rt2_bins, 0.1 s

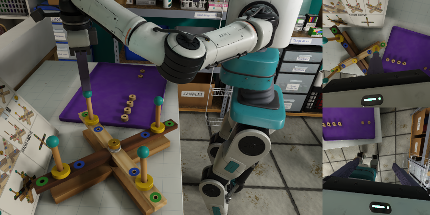R 277 -128 347, 0 0 -100, 0 -100 0, 128. L 477 451 198, 0 0 -100, 56 -83 0, 0. Base. Camera 102 991 568, 22 -79 -57, -96 -29 3

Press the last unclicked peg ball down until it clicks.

0 128 128 128 128 128 128 0 128 128 134 128 128 128 255 128 128 128
